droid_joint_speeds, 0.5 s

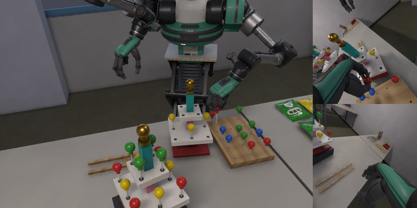R joints 132 44 -118 112 77 -88 111, 506 -188 323, 6 6 -100, 70 -71 0, 45, tips 15 17 125, 23 77 125, 7 77 125, -10 41 66, -22 39 59. L joints 42 47 -35 108 74 -75 -24, 477 151 173, 2 2 -100, -45 89 1, 17, tips 15 -29 124, 25 -61 126, 7 -61 125, -10 -41 58, -22 -41 53. Torso joints 291. Base. Camera 1322 111 754, -80 -20 -56, -21 98 -6

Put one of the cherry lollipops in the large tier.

[0.00, 0.00, 0.00, 0.01, 0.00, -0.01, 0.01, 0.53, 0.000, 0.000, 0.000, 0.000, 0.000, 0.000, 0.000, 0.000, 0.000, 0.000, 0.000, 0.000, 0.000, 0.000, 0.000, 0.43, -0.42, -0.12, -0.53, -0.33, -0.07, 0.39, 0.98, 0.000, 0.000, 0.000, 0.000, 0.000, 0.000, 0.000, 0.000, 0.000, -0.002, -0.002, -0.001, 0.000, -0.002, -0.002, 0.000, 0.000, 0.000, 0.000]
